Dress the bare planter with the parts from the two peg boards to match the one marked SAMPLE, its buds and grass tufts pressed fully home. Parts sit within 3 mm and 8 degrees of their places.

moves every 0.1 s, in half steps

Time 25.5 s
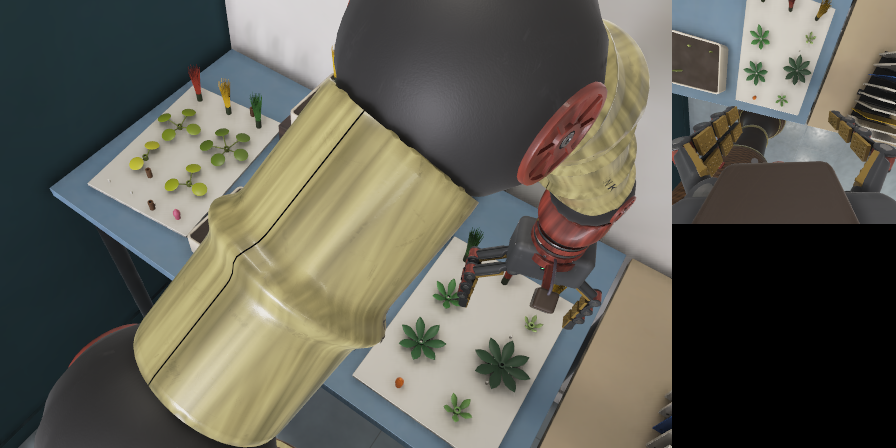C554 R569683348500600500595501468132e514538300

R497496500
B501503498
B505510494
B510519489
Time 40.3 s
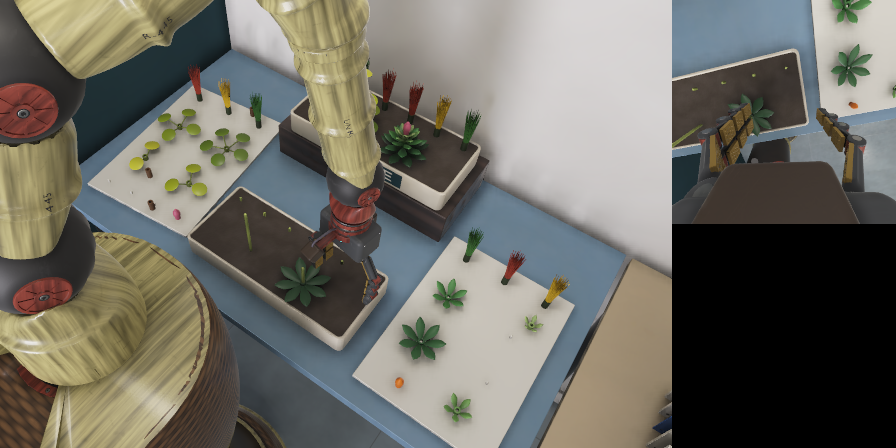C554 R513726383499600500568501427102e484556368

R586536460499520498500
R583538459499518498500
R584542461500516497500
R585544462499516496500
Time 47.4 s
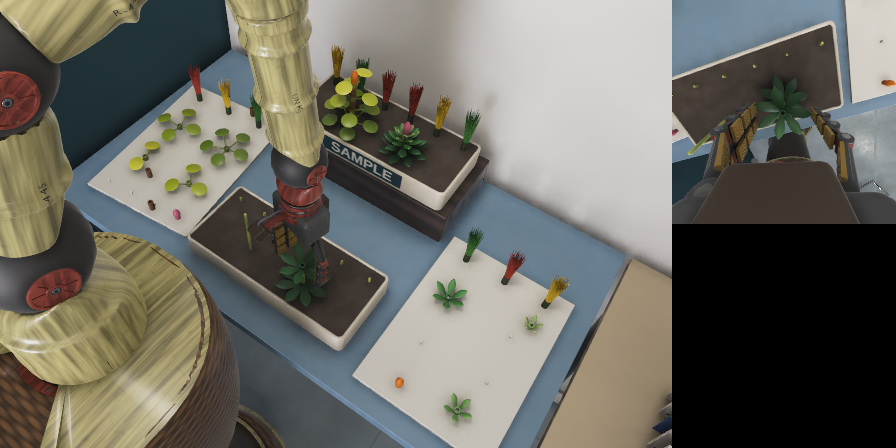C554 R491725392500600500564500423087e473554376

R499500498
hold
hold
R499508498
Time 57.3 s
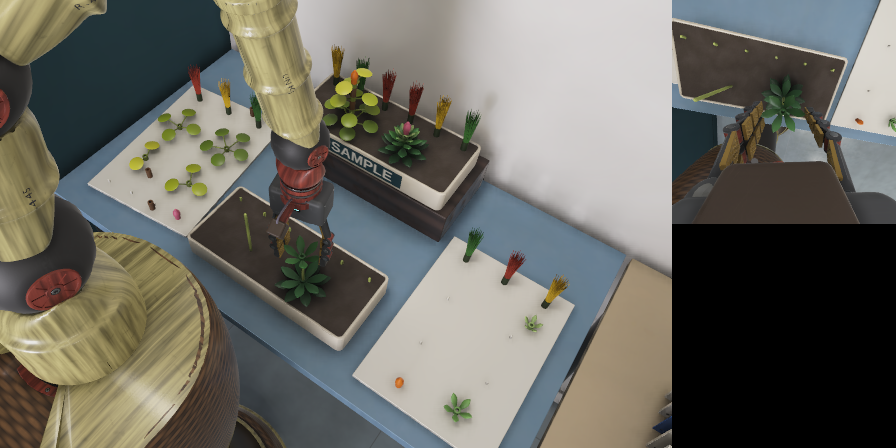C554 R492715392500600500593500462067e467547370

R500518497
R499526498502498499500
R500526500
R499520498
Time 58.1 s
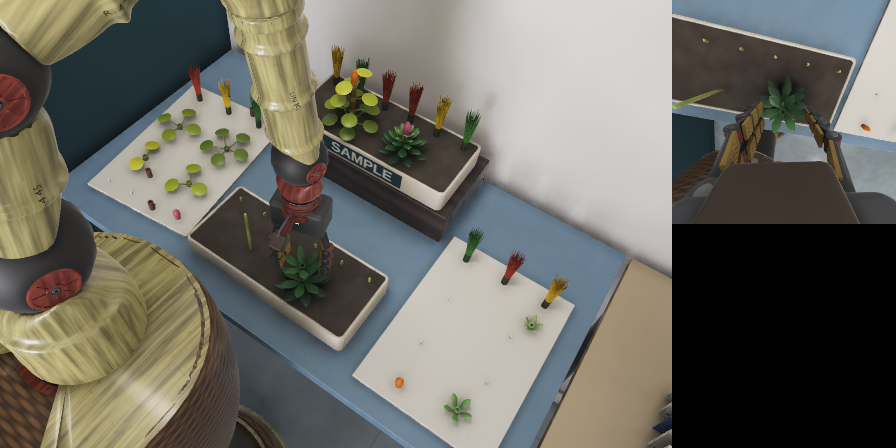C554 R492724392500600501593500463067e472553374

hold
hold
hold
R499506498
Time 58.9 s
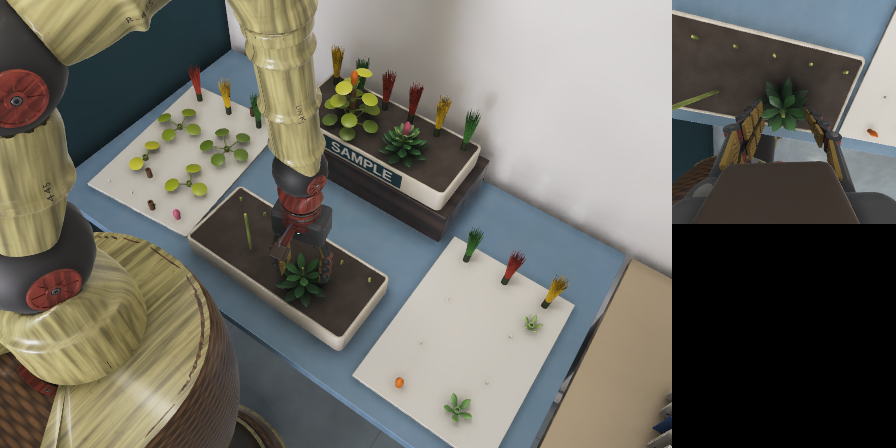C554 R492731392500600500593500463067e475559377

R499518498500500500515
R499506498
hold
hold
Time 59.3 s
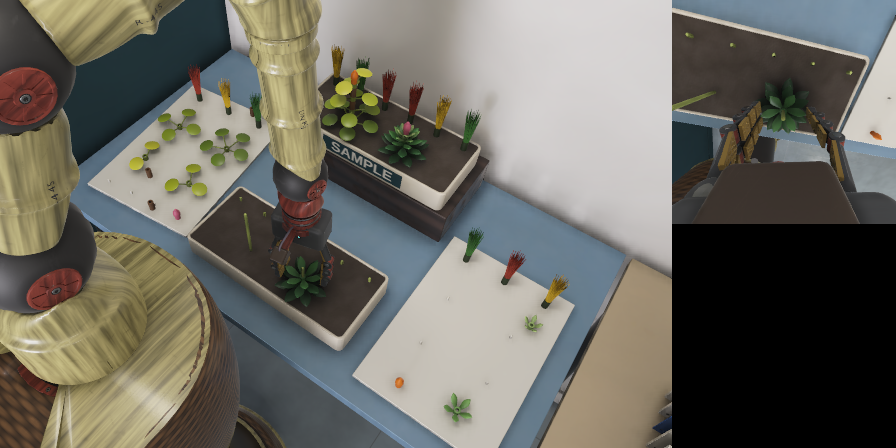C554 R492733392500600500593500463076e477561379

hold
hold
hold
hold
R499484498
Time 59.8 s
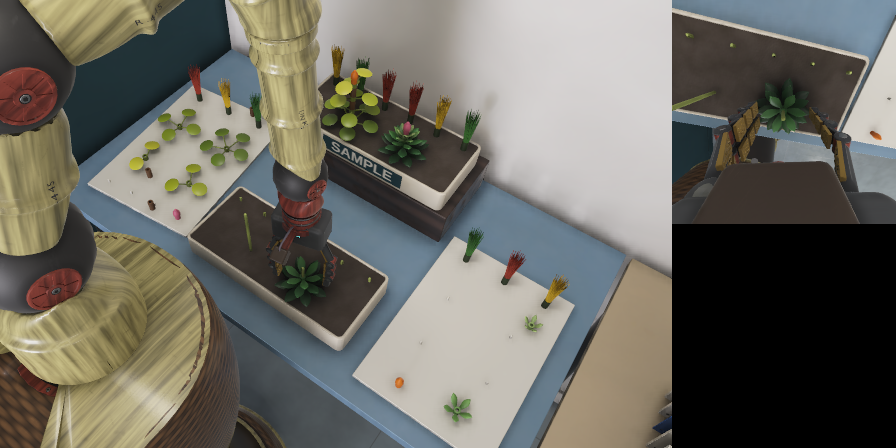C554 R492733392500600500593500463082e477561379

R500468497
R510444490
R521428478500502500481
R547438460500506500500
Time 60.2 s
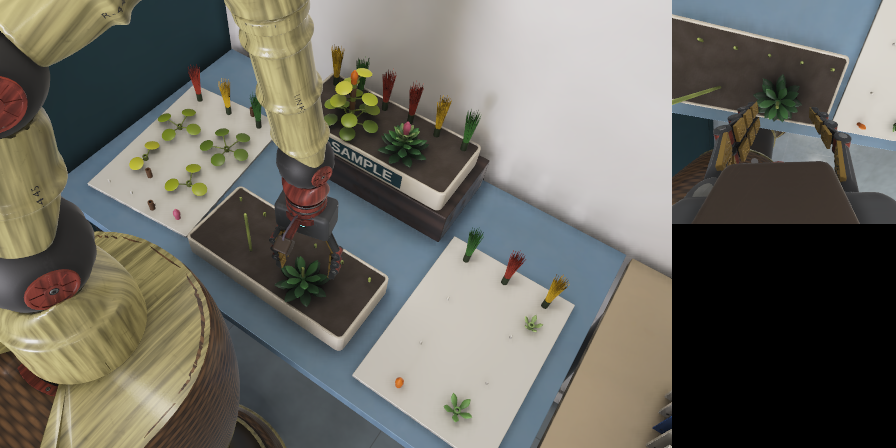C554 R495721389501600501593500462082e473552372

R569460442498512501500
R581488432498512501500
R586508428500512500500
R583522428497510500500
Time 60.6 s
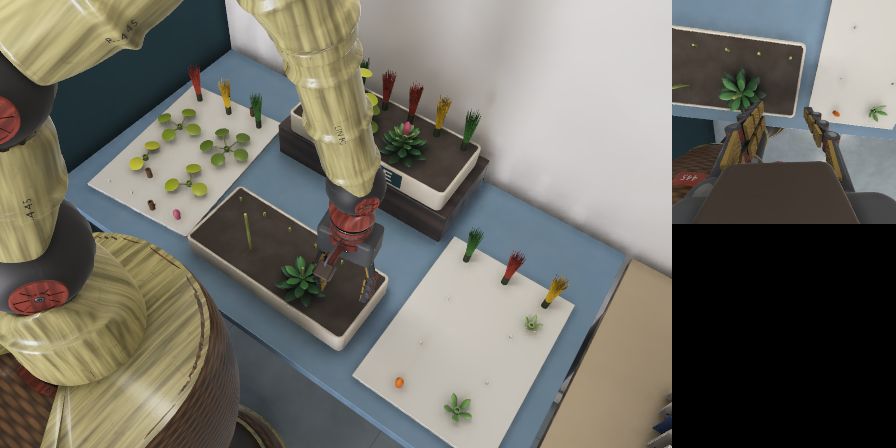C554 R513719375499600502589501454063e480551361

R582528429499510498500
R579532429499510498500
R579534429497510497500
R579534429497510497500
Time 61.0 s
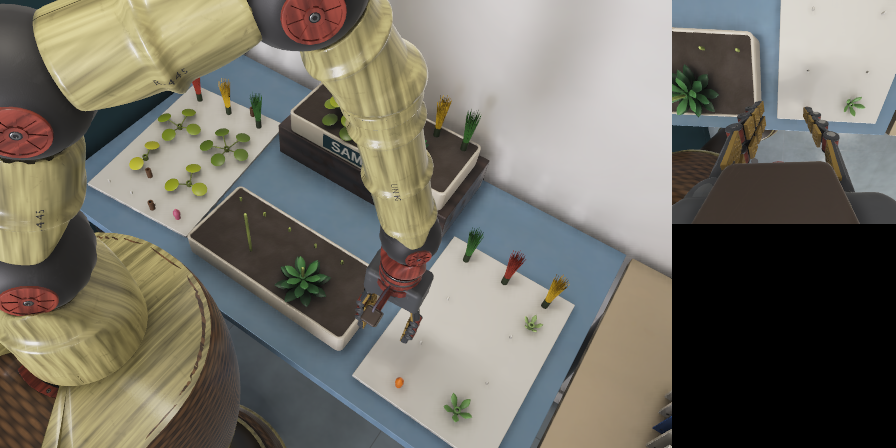C554 R531727361499600501585501448063e493559351

R579534432499508498500
R579534432499508498500
R577536433497508497500
R577538433497508497500
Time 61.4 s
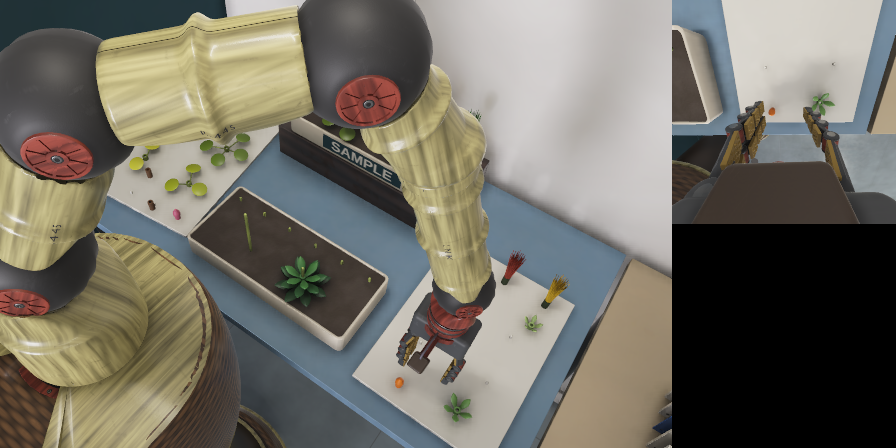C554 R549735347499600501582501443063e505569342

R574538436497508497500
R561534446499510498500
R546530458499510498500
R526522474497508497500
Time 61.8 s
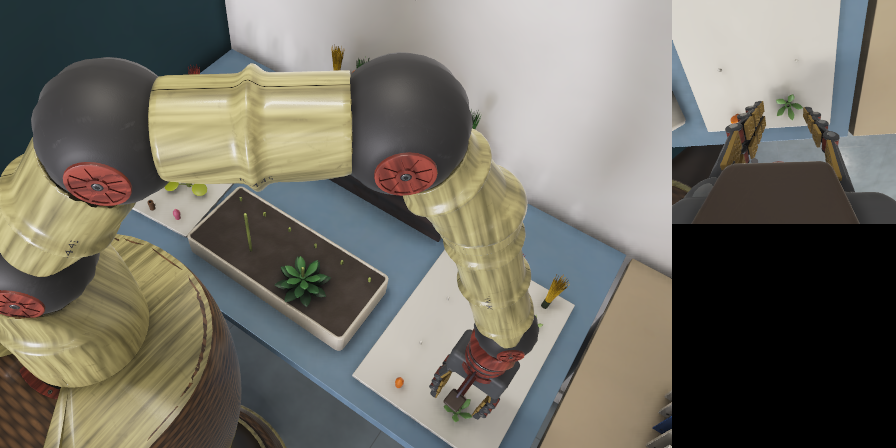C554 R561743336499600501578501437063e513579334

R507514489
R499504498
hold
R497498500
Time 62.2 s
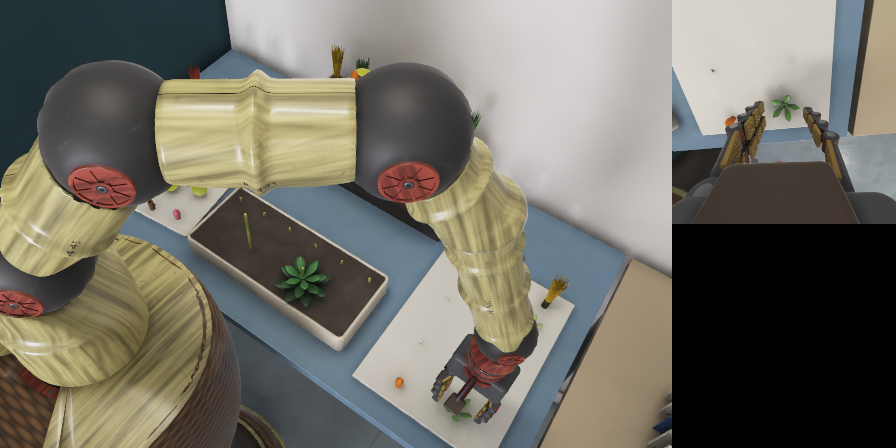C554 R562744336500600500577500437063e514581334

hold
R499500498
R500508497
R502518496
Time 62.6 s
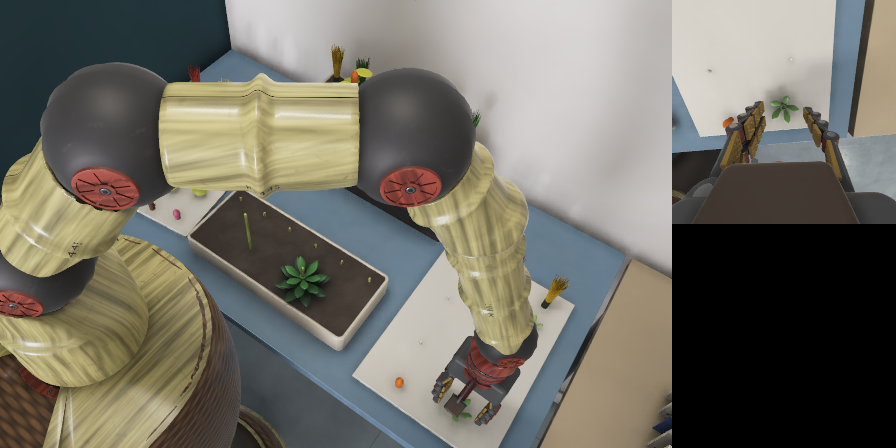C554 R562746335500600500577500437063e515583334

R500520497
R500516500
R498506501
R497498500
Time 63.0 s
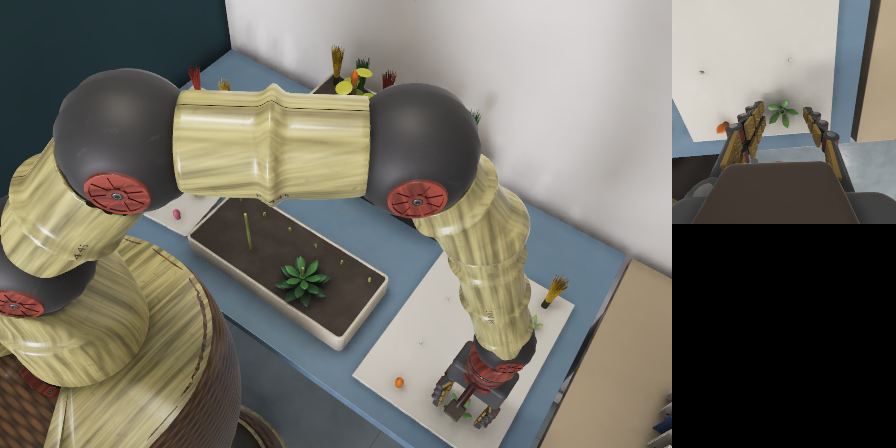C554 R563750335500600500577500437063e516586334

hold
R496496498500500500480
hold
hold
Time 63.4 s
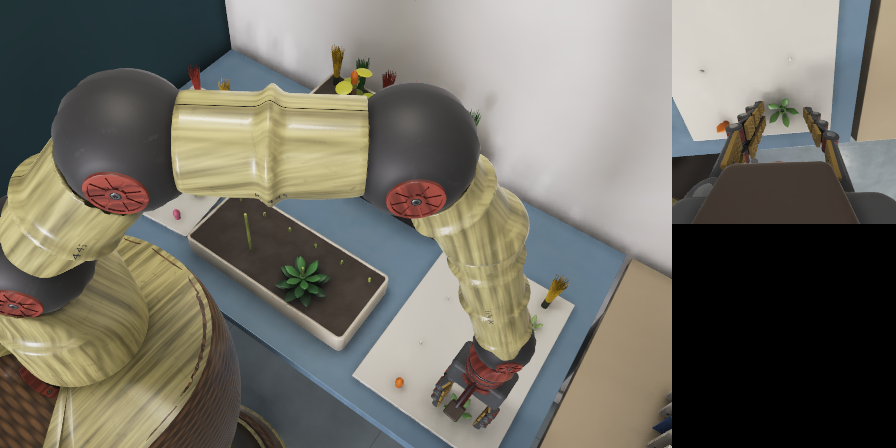C554 R563750335500600500577500437061e516586334

hold
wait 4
R497496500500500500495
hold
hold
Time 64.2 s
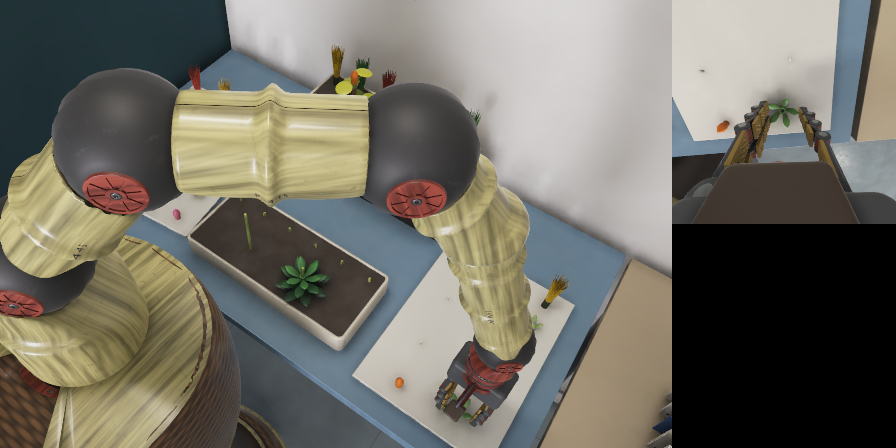C554 R563750335500600500577500437048e516586334

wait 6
R497496503
hold
hold
hold
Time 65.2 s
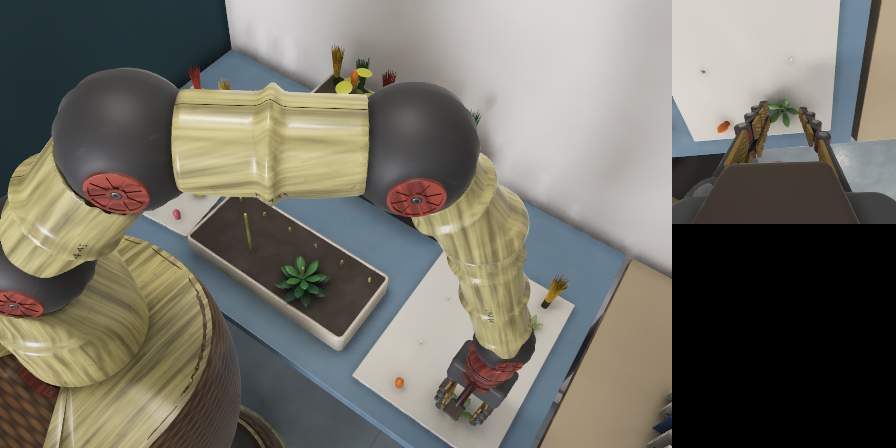C554 R562749335500600500577500437048e516586334

R497484500
R496470501
R486452508500504500500
R471440521500508500500
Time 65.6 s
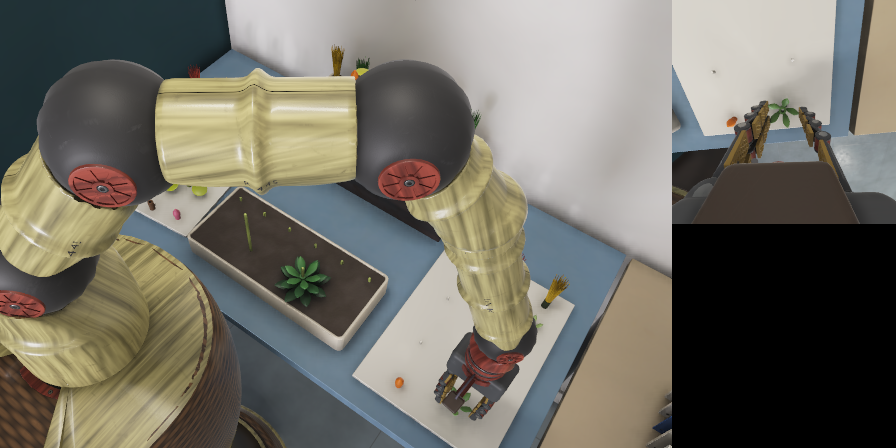C554 R561742337500600500576500435048e514581334

R450436537500514500500
R432442552500518500500
R424450561500516500500
R420456564501514502500
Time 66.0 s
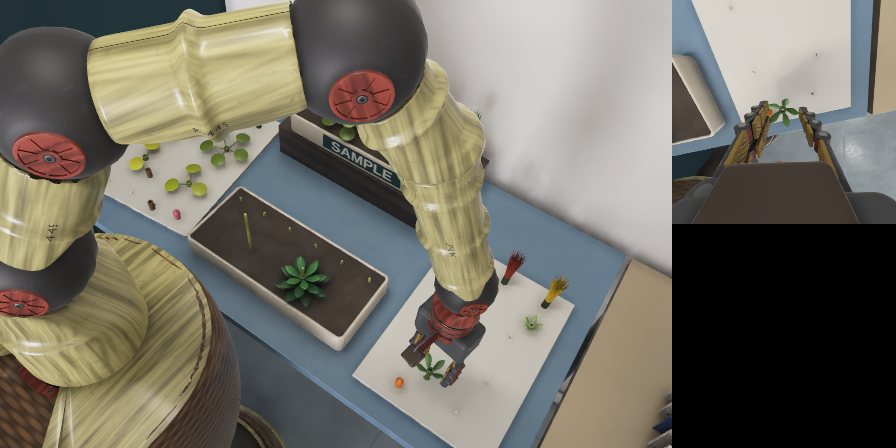C554 R546731348501600499568499427048e504567341

R419462565503514503500
R417466566501514502500
R417468566501514502500
R417468566501516502500
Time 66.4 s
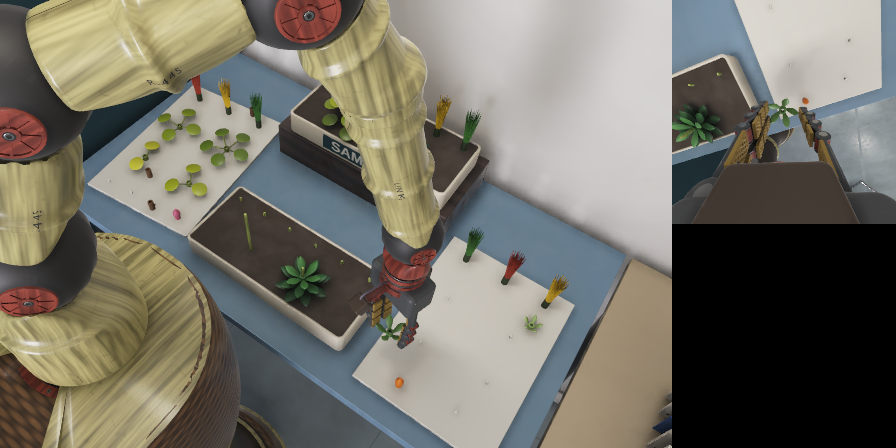C554 R529724362501600499559499419048e492558351

R417468566501516502500
R414468566501514502500
R414468566503512503500
R416470568503512503500
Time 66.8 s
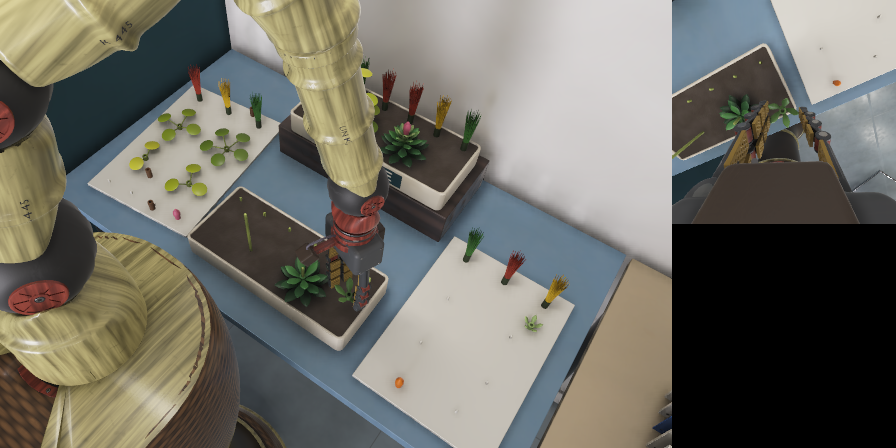C554 R510717377501600499550499414048e479551359

R419472568501514502500
R422474565501514502500
R430482556503516503500
R444490542503518503500
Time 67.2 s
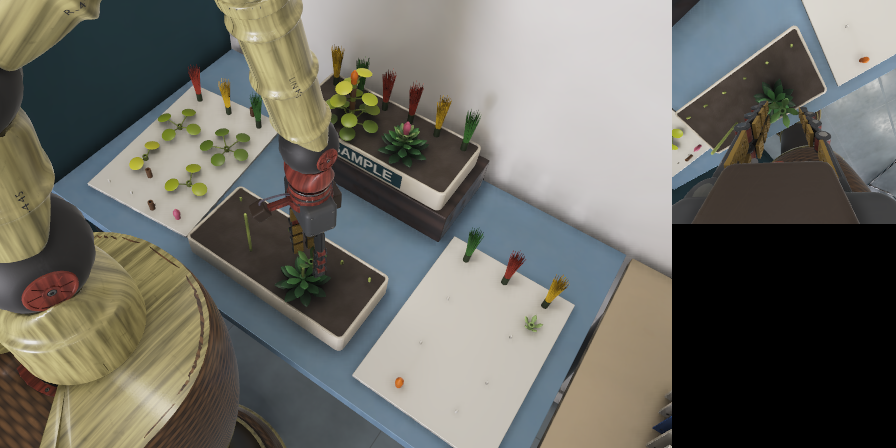C554 R494713390501600499540499408048e467546367

R469498525501514502500
R489506509501506502500
R498506501
hold
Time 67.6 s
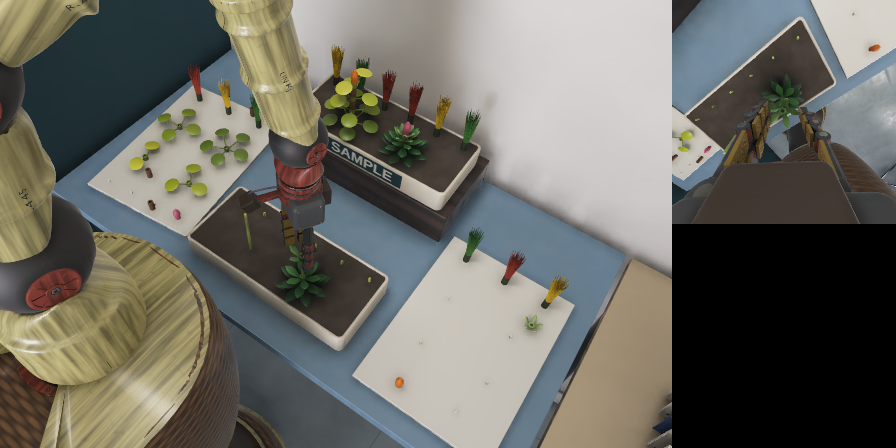C554 R491714392500600500536500407048e466546369

hold
hold
hold
hold
R502498499
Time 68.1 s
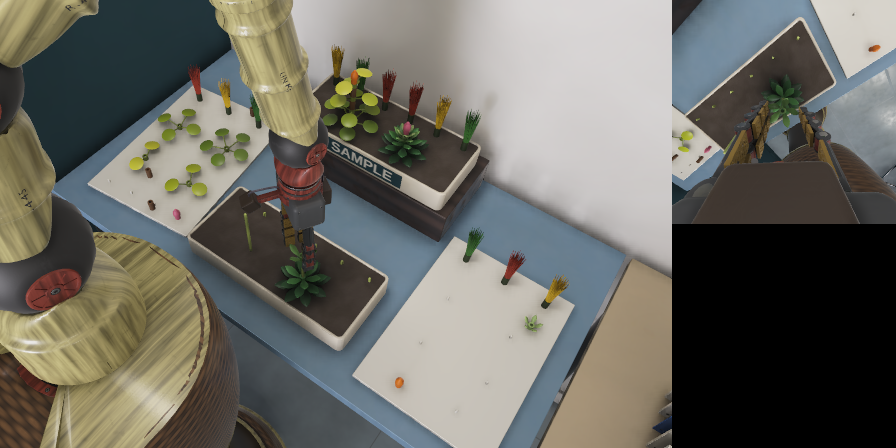C554 R491714392500600500536500407048e466546369

hold
R500498497
hold
hold
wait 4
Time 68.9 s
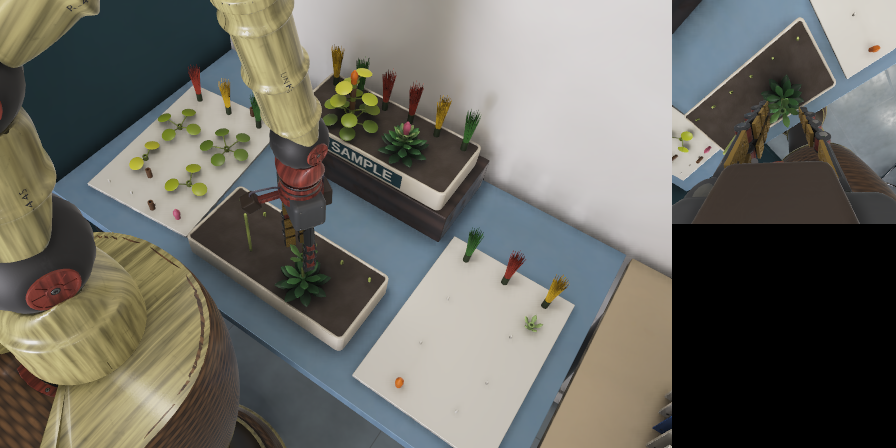C554 R492714392500600500536500407048e466546369

R499506498
R499518498
R497526497500502500500
R497528497
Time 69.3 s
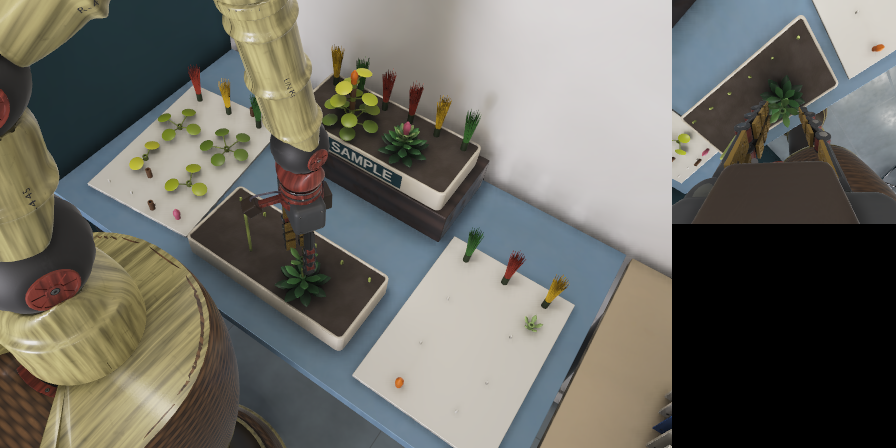C554 R491718392500600499535499406048e468549371

R499522498
R499516498
R497510497
R497508497
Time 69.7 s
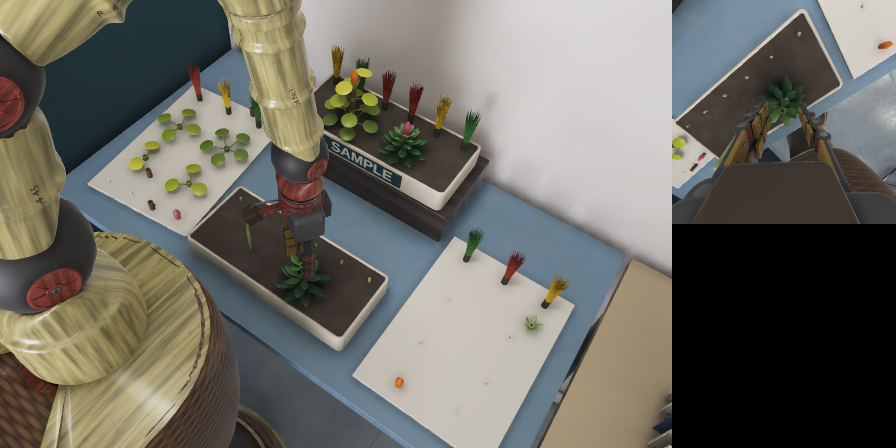C554 R491723392500600499535499406048e471553374

hold
hold
hold
R499510498
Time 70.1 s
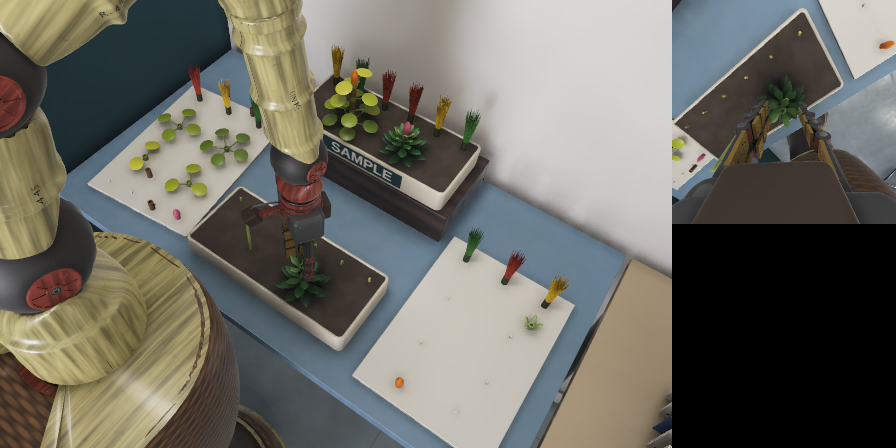C554 R491723392500600500535500406048e471553374

R499524498
R499528498500500500504
R500522500500500500515
R499512498
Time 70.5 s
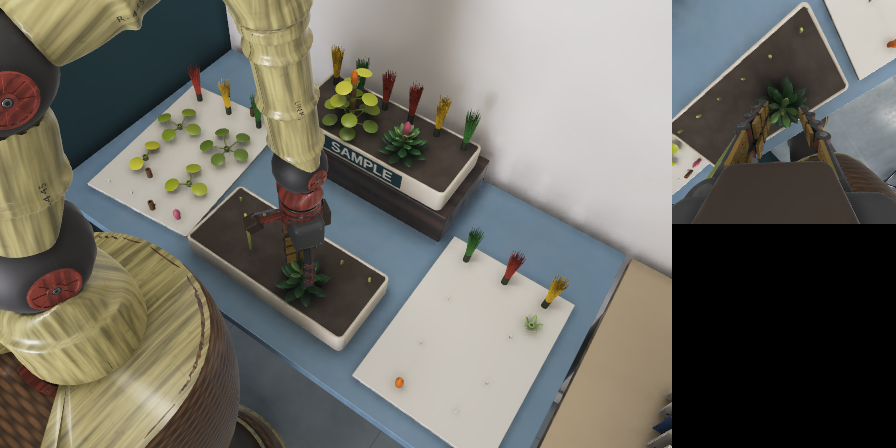C554 R491729392500600499535499406048e474558377

hold
hold
hold
hold
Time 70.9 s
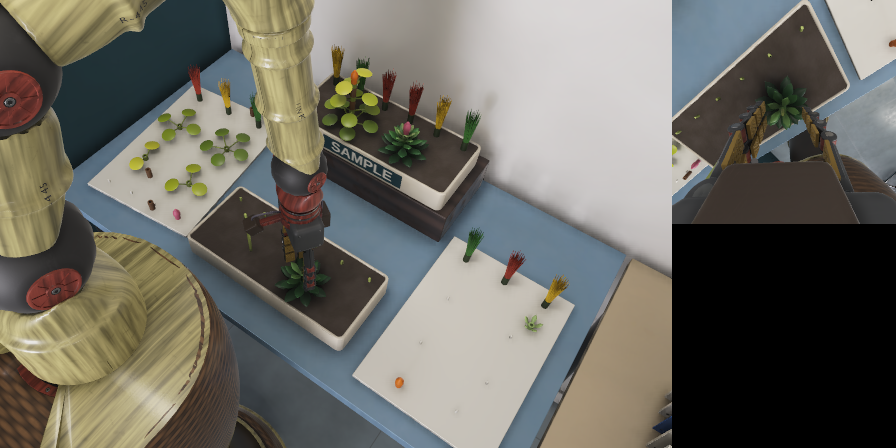C554 R491730392500600499535499406062e474558377

hold
hold
R500486497
R503472497502498499486
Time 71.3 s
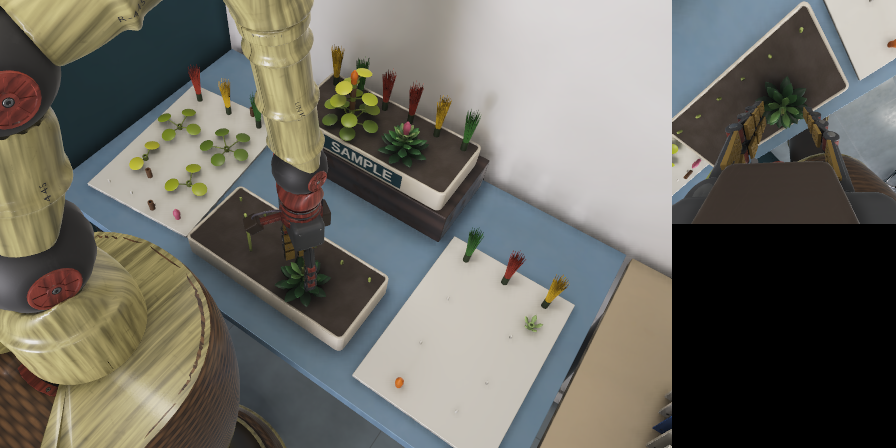C554 R492728392500600500535499406063e474558376

R517460496502492499500
R537458491500486500500
R568470489498478501500
R591488486498472501500
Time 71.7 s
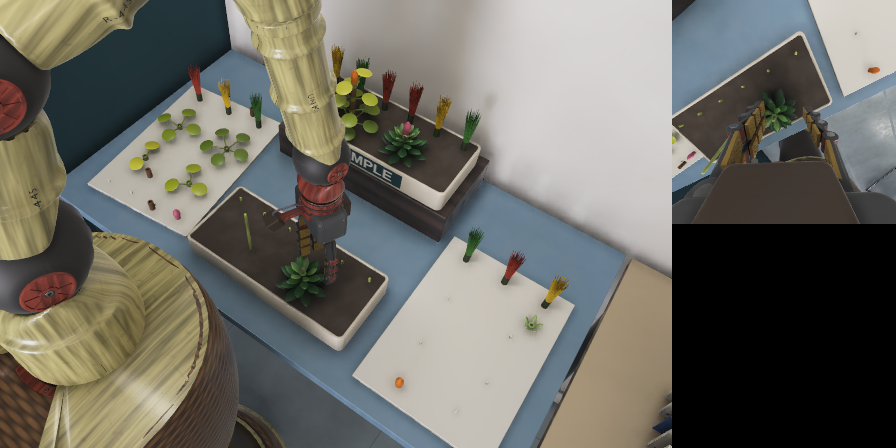C554 R502721390500600500547500412058e475553371

R604502486500472500500
R604508483500476500500
R603514481499480498500
R602516483499480498500
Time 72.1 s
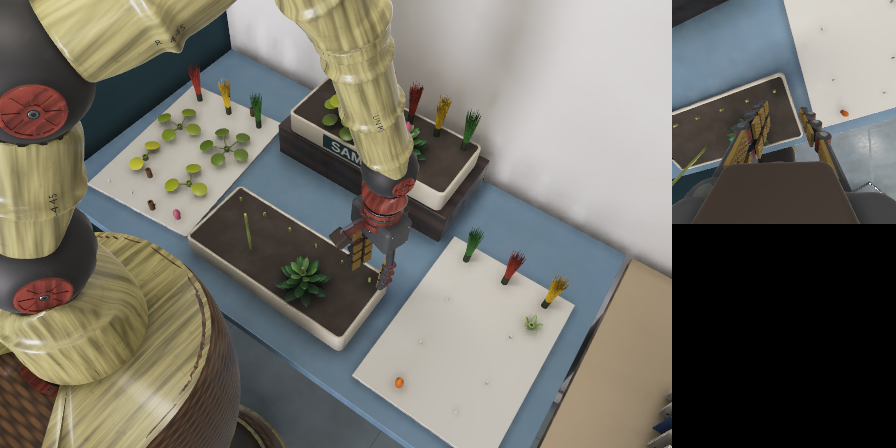C554 R525724388499600500562501422049e487558367

R600518484499476498500
R600520484500474497500
R600520484499474496500
R600520484499474496500
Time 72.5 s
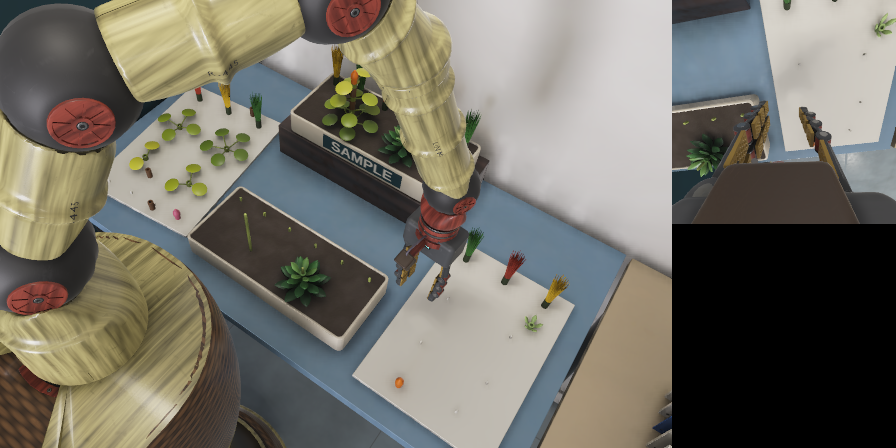C554 R548729384499600500576501435049e499567364

R601518486500474497500
R601520486500474497500
R601520486500478497500
R600520487499480498500
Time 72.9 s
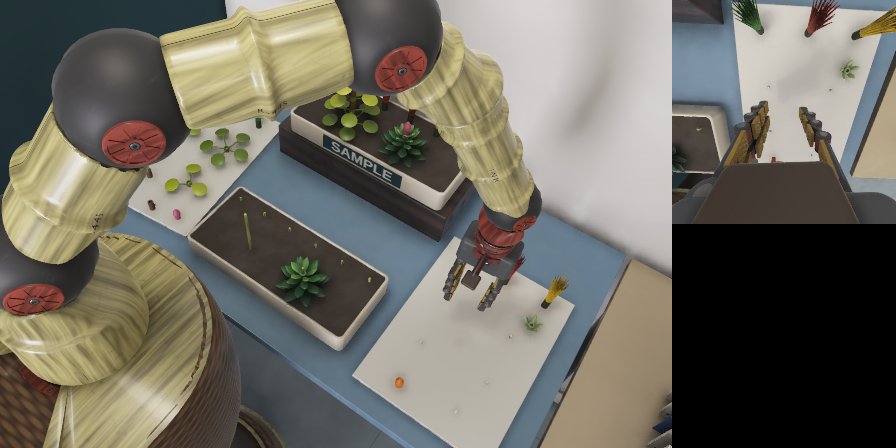C554 R571734382499600500587501450049e510579361

R598518485499482498500
R598520485500482497500
R598522485500480497500
R594524486499476496500
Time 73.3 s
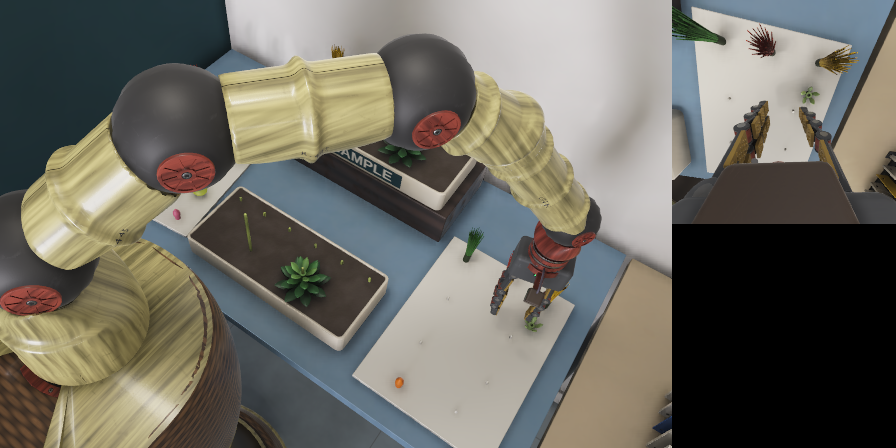C554 R593740379498600500593501464049e521594359

R577524487499474496500
R555520492500474497500
R529514497500482497500
R510510500500492497500
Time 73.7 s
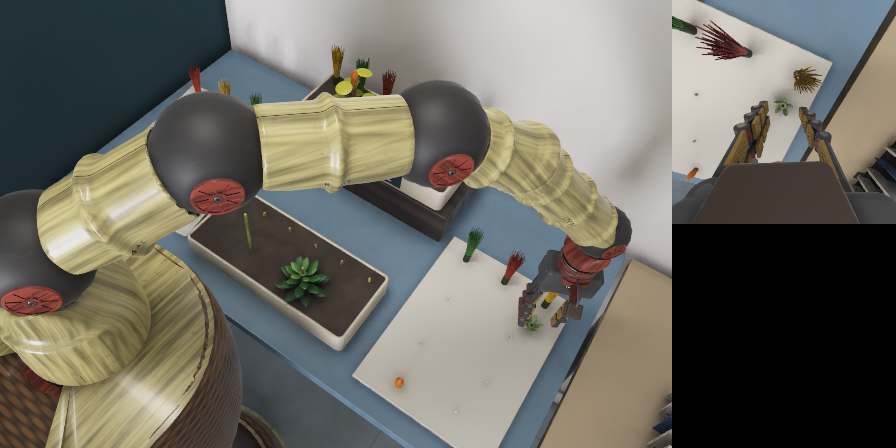C554 R604745377499600500598501479049e526606358

hold
hold
hold
hold
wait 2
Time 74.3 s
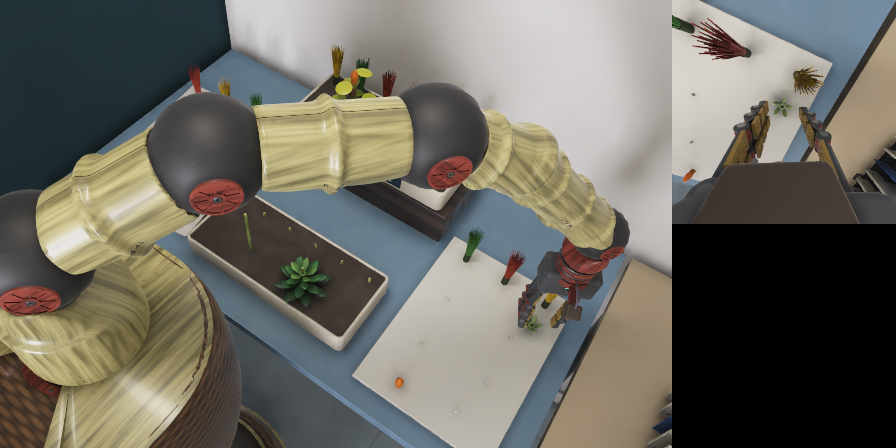C554 R604745377500600500598500480049e526607358

hold
R494494499
hold
hold
hold
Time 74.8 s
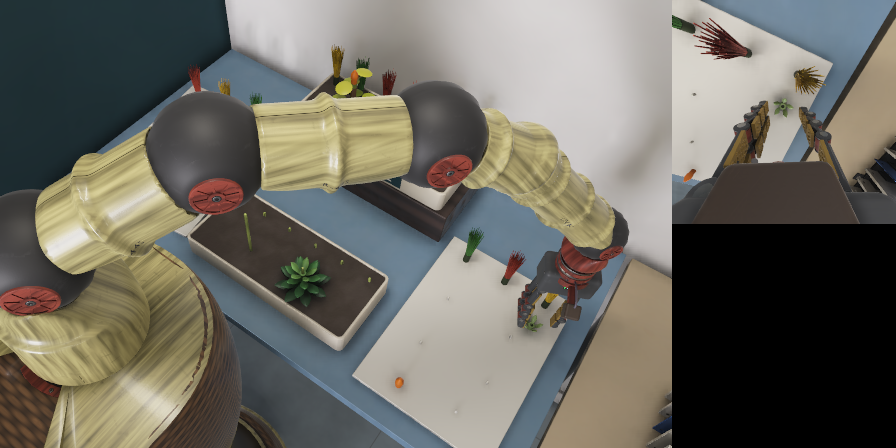C554 R604745377500600500598500480049e526606358

R497508503
R495518504
R494520502
R497514500
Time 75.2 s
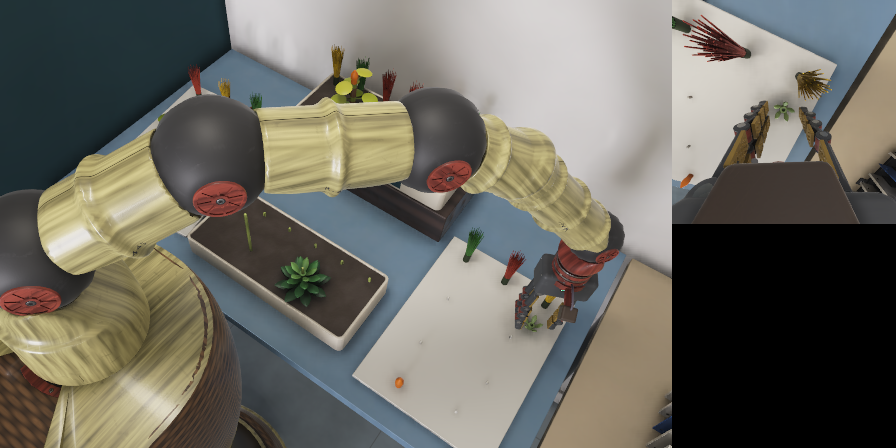C554 R604749378500600500598500480049e527609358

R497506500
hold
hold
R497496500500500500480
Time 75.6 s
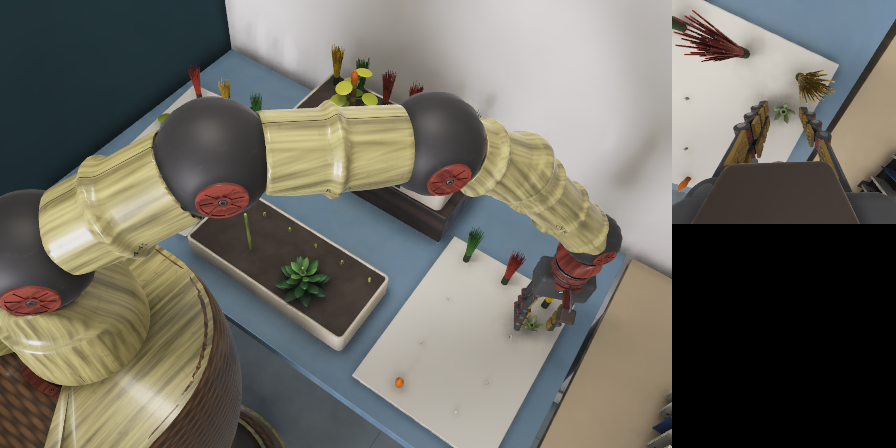C554 R604750378500600500598500480049e527610358

R497496500
hold
hold
hold
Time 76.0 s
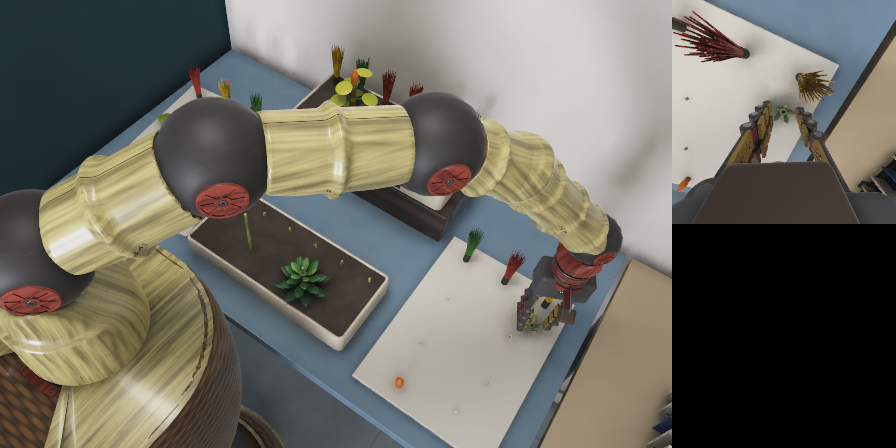C554 R604750378500600500598500480034e527611358

hold
hold
hold
R497496500502500499494
hold
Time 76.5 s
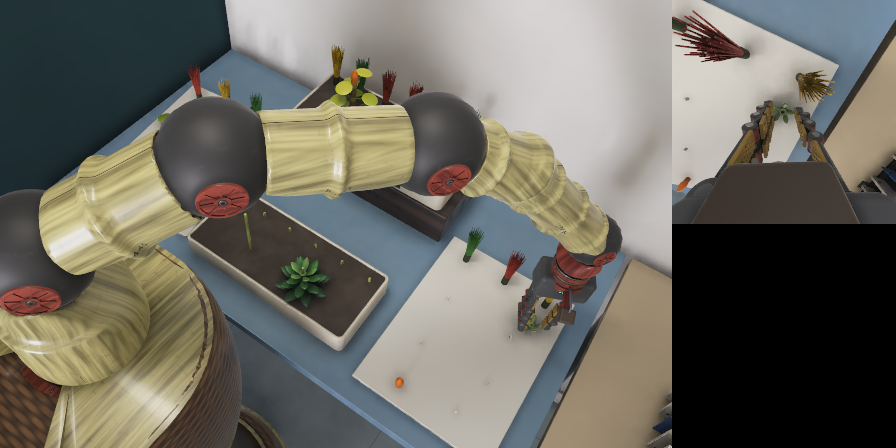C554 R604750378500600500598500480034e527610358

hold
hold
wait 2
R497484500
R494470499
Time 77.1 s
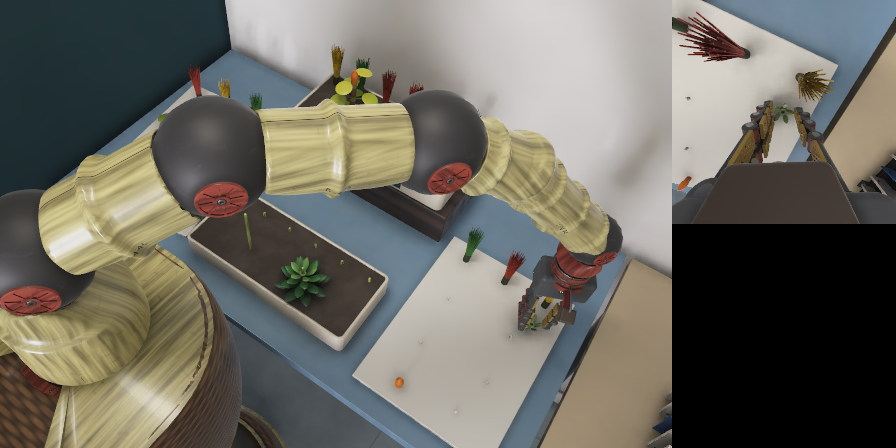C554 R604749378500600501598500480034e527610358

R483452501500502500500
R464442503498504501500
R438438509498506501500
R413444513500510500500
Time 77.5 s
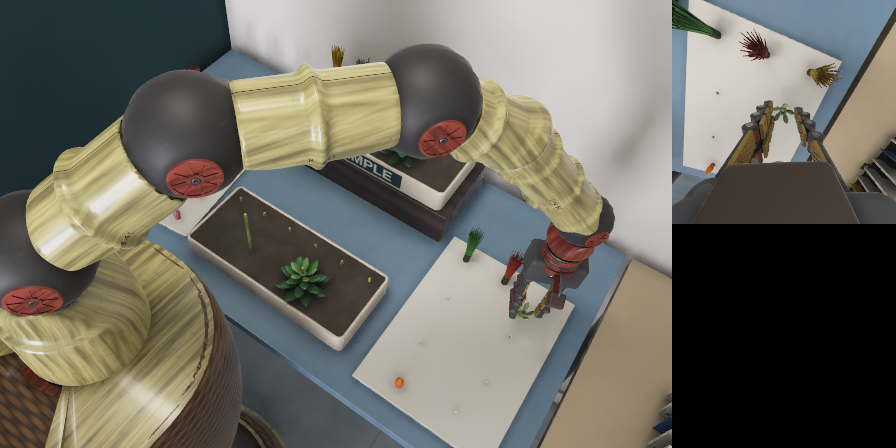C554 R594737379501600500597499476034e522596359

R400454513500510500500
R398460513500508503500
R396466514500506503500
R394470515500506503500
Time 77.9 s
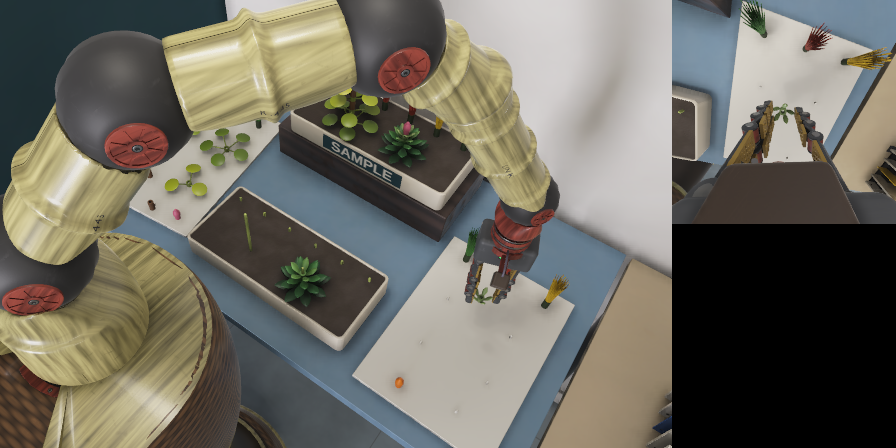C554 R572729382501600500595499470034e511578361

R393472514500508503500
R393474514500510503500
R393474514500510503500
R394474515501508502500
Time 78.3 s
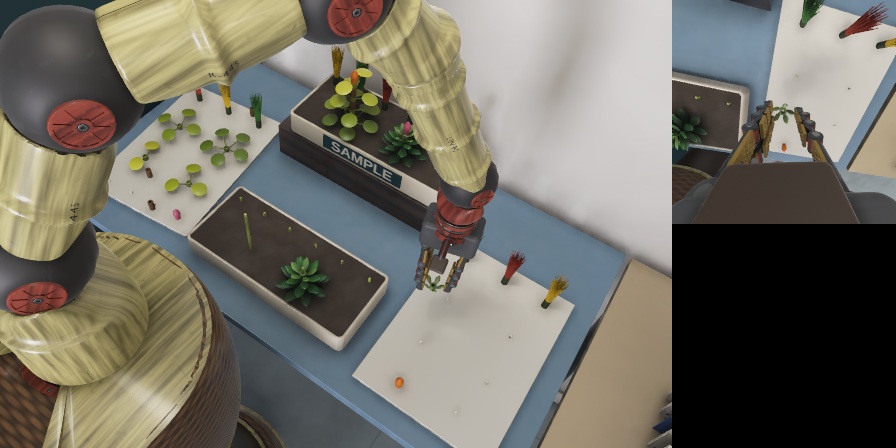C554 R549724385501600500593499463034e499566363

R396472514501508502500
R395474513500510503500
R393474514500508503500
R393474514500506503500
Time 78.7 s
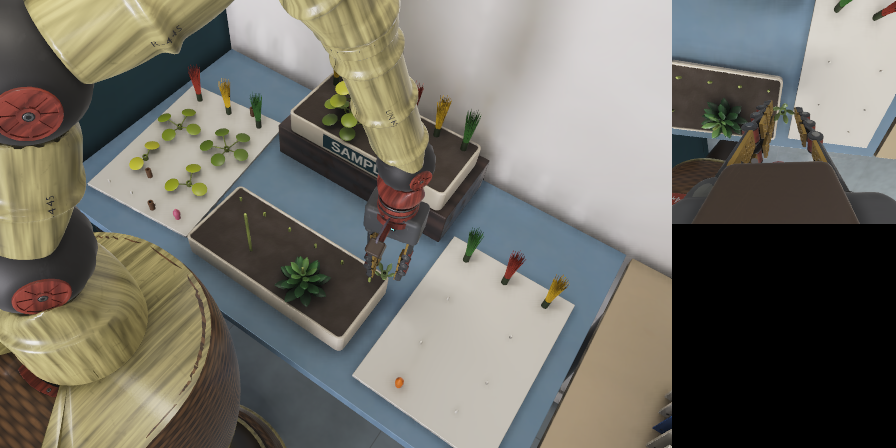C554 R526719388501600500590499457034e487557365

R396474514501506502500
R394476515501508502500
R394478515501508502500
R399480514501508502500
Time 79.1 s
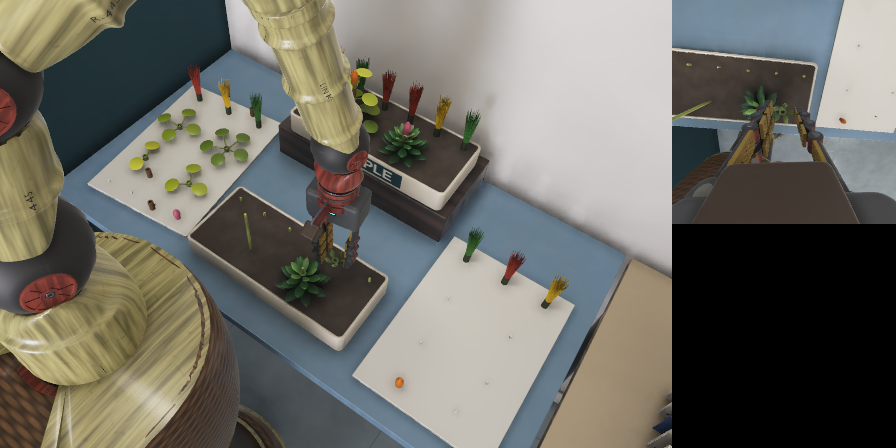C554 R504714391501600500588499452034e473549367

R413486510500510503500
R435494508500510503500
R463502504
R486508501501502502500
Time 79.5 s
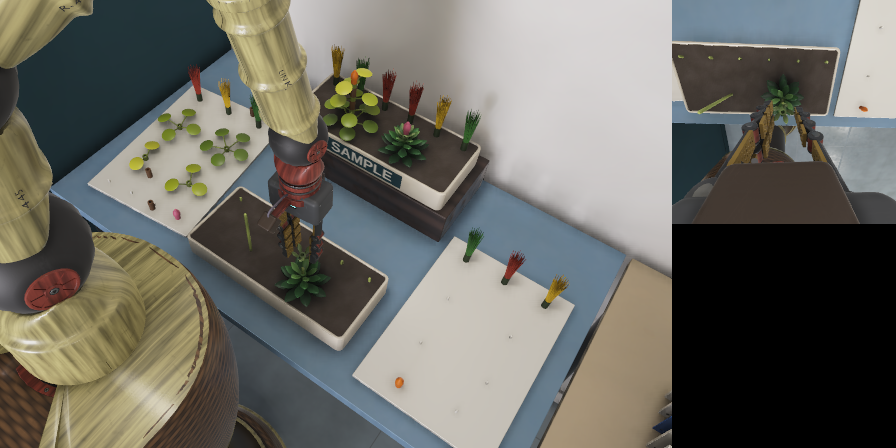C554 R491714392501600499585499448034e465546369

R497506500
hold
hold
hold
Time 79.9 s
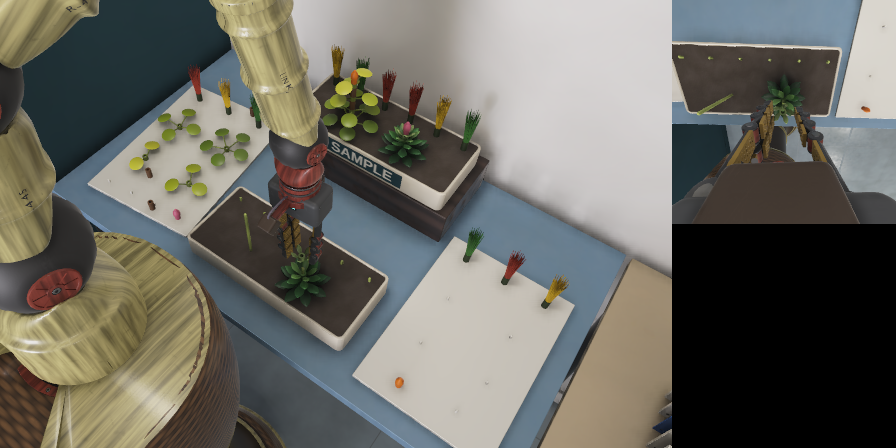C554 R491715392500600500585500447034e465547369

hold
hold
R502498496
hold
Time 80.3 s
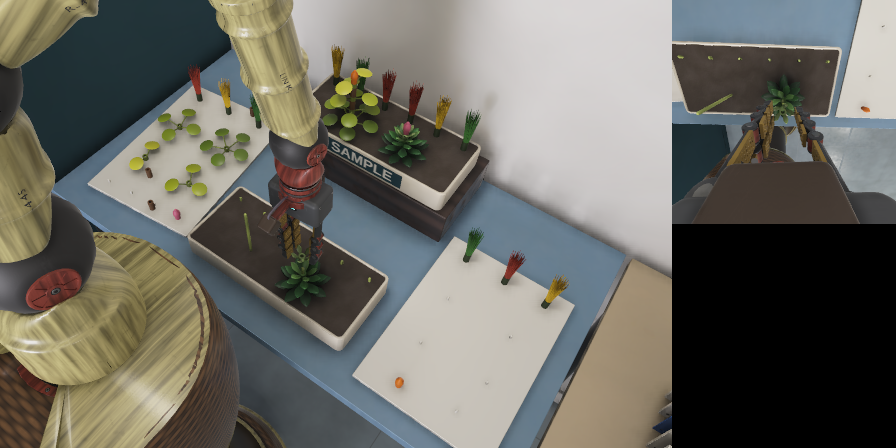C554 R492715392500600500585500447034e466547369

R500498497
hold
hold
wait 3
R499506498
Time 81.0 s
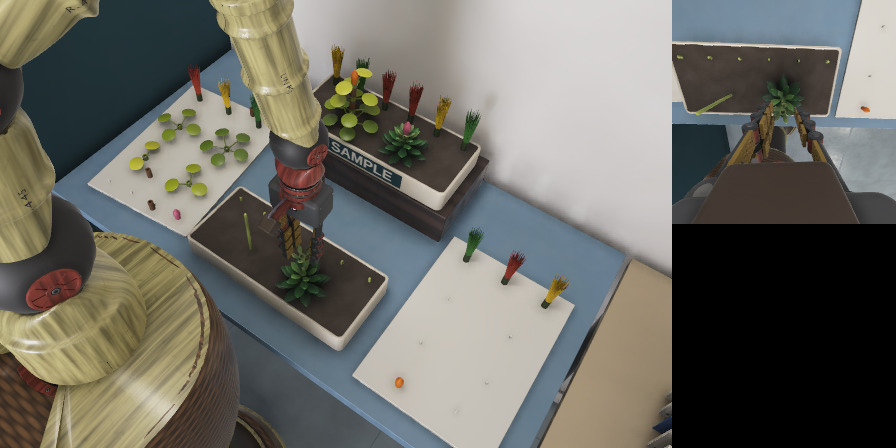C554 R492715392501600500585500447034e466547369

R499516498500502500500
R499526498
R499528498
R499522498
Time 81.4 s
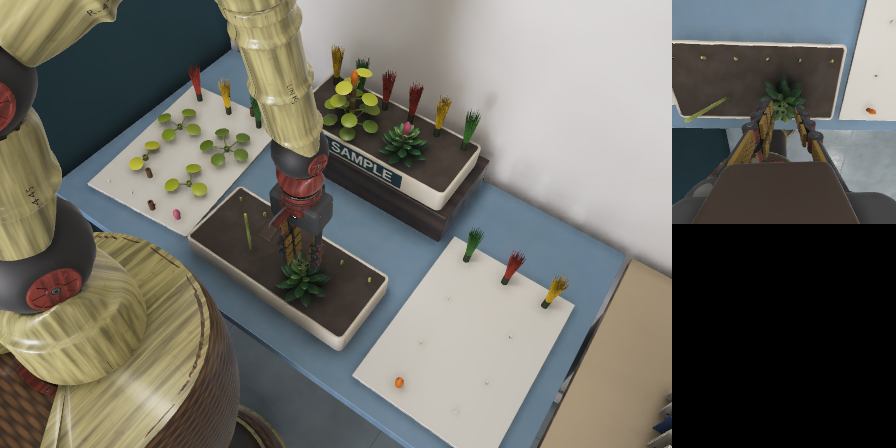C554 R492721392500600500585500447034e469551372

R499514498
R497510497
R500508497
hold
